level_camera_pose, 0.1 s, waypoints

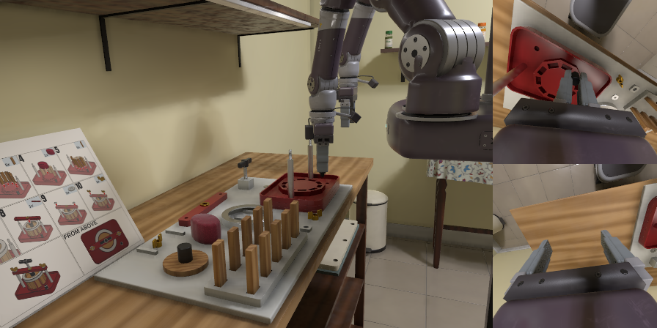R 352 193 1345, 0 100 0, -42 0 -91, 94. L 195 264 1006, -1 100 0, -12 0 -99, 16. Base. Camera 1222, -1 24 97, 100 5 0
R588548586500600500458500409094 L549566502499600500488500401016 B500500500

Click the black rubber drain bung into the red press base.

L556567521500600501488501401000 B500500499
